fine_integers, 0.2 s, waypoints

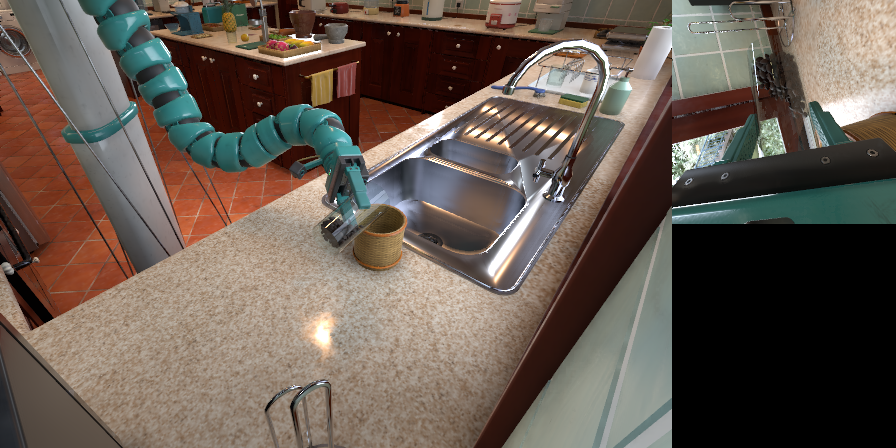R 619 -589 1035, 20 -92 -33, -20 29 -94, 65. Camera 562 -1084 1397, 3 79 -61, 100 -5 -1
61851,-58866,103478,-4320,24885,-17881,6483

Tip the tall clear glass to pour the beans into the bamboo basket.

62235,-58430,103919,-5301,24601,-19470,5362
